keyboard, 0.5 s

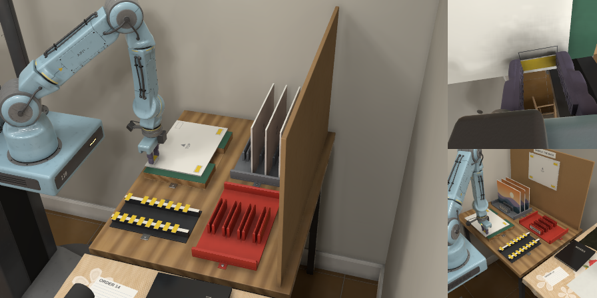R -275 1129 1494, 0 100 0, -31 0 -95, 33. Base. Camera 1181, -2 60 80, 100 4 0

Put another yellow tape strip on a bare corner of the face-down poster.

> f4 z15
